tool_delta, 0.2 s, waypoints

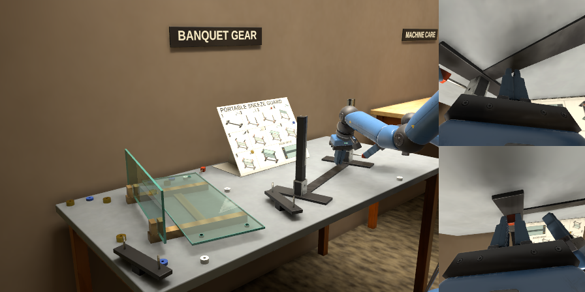R 632 477 1641, -56 71 43, -60 0 -80, 16. L 496 496 1613, -4 94 34, -99 1 -15, 5. Base. Camera 532, -1 25 97, 100 2 0

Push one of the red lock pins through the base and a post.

R500500500500500500484 L503500509500500500503 B500500500
